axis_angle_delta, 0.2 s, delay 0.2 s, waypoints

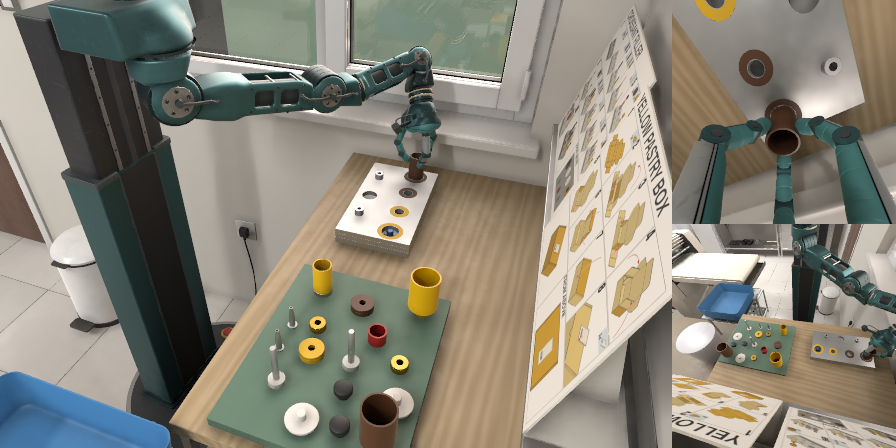R 457 444 101, 0 0 -100, -62 78 0, 34, tips 0 -26 152, 21 12 152, -22 13 152. Base. Camera 793 -720 810, -35 71 -61, 90 44 -1

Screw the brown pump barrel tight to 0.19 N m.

position: 0.1 0.0 0.1; rotation: 0.01 0.00 1.00 4.0; gripper: 1.9; thumb: 0.0 0.2 0.0; index: -0.2 -0.2 -0.1; middle: 0.2 -0.2 -0.1
base: 0.0 0.0 0.0
